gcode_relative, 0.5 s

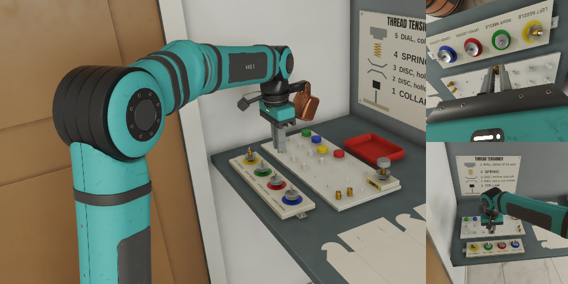R 588 455 92, 0 0 -100, -1 100 0, 12. Camera 163 -444 600, 24 87 -43, 94 -32 -14

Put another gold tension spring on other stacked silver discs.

G91 G1 X-22.4 Y11.1 Z-20.5 A0.0 B0.0 C0.0 S8.5
